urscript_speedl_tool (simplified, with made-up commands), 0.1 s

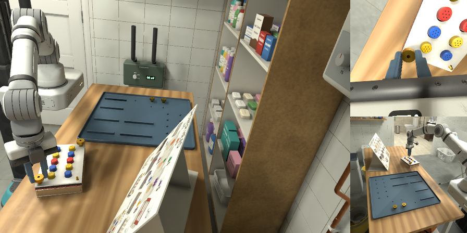R -329 537 534, 0 100 0, 75 0 66, 23. Base. Camera 614, 5 50 86, 99 -10 0

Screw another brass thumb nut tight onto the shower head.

speedl(in_tool([0.000, 0.000, 0.000, 0.01, -0.01, 0.22]), a=5)
rq_move(213)
set_base([0.000, 0.000, 0.00])
